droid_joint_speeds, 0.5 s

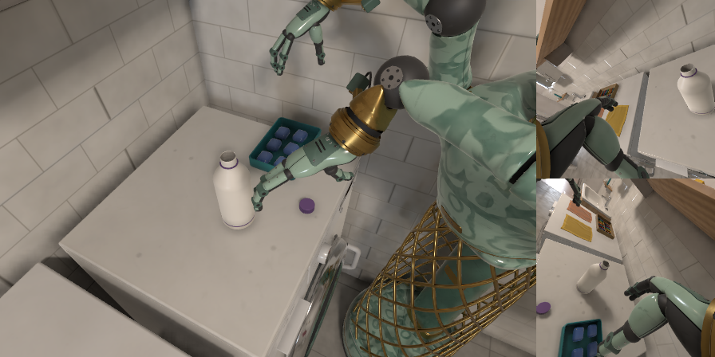R joints 153 -20 -81 106 -114 85 97, 319 -323 318, 0 0 -100, 100 1 0, 79, tips 13 -6 104, 18 84 106, 3 85 105. L joints 133 4 80 79 99 79 -104, 424 -37 284, 0 -5 -100, -100 -1 0, 81, tips 13 31 89, 18 -110 90, 3 -111 91. Torso joints 691. Camera 550 242 662, -17 -64 -75, -95 30 -4

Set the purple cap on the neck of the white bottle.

[0.19, -0.02, 0.37, 0.23, -0.03, -0.34, -0.09, 0.36, 0.000, 0.022, 0.001, 0.000, -0.013, 0.001, 0.000, -0.006, 0.000, -0.10, 0.13, 0.00, 0.16, -0.11, -0.26, 0.23, 0.00, 0.000, -0.007, 0.007, 0.000, 0.009, 0.006, 0.000, 0.012, 0.010, 0.001]
